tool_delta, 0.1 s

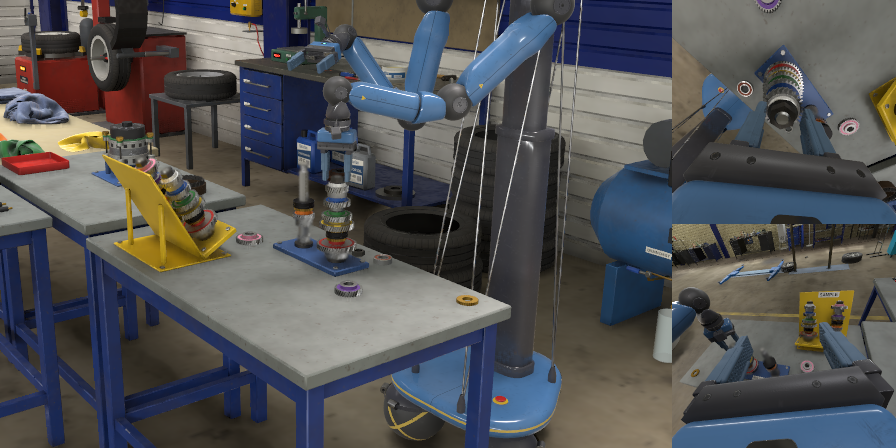R -84 321 2579, -52 31 -80, -84 0 55, 94. L 9 564 2239, 0 100 0, -98 0 22, 48. Base. Camera 815, 0 30 95, 100 -1 0

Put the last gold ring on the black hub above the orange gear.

R500500500 L500500492500500500523 B500500500
